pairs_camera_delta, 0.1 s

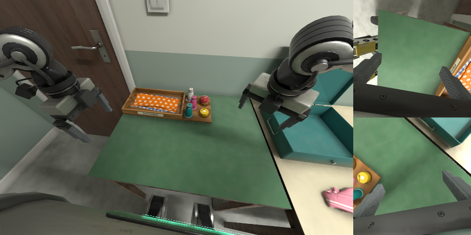R 256 -9 358, 21 46 86, 70 54 -46, 110. L -245 15 365, 10 65 75, 14 -76 64, 110. Base. Head 9 50. Camera 1239, 0 -65 -76

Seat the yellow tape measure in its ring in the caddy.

done
